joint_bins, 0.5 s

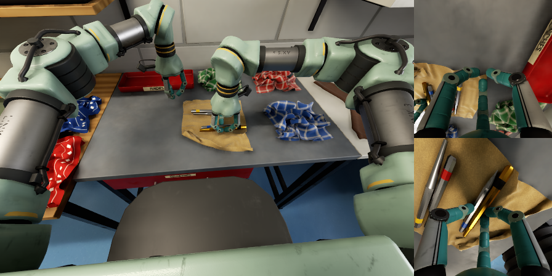R joints 99 27 -96 106 -115 104 45, 465 -92 800, 0 0 -100, -100 -2 0, 17, tips 0 -27 146, 11 7 144, -5 7 144. L joints 99 10 -94 54 -119 114 48, 626 80 840, 0 0 -100, 75 66 0, 15, tips 0 16 146, 14 -7 147, -13 -8 147. Torso joints 178. Base. Head -5 51. Camera 102 -7 1207, 62 -5 -78, -8 -100 0

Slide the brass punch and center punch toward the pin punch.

127 126 128 123 129 128 127 3 128 128 128 128 128 128 128 128 128 128 128 128 128 128 128 128 27 128 128 128 128 128 128 128 128 128 128 128 128 128 128 128
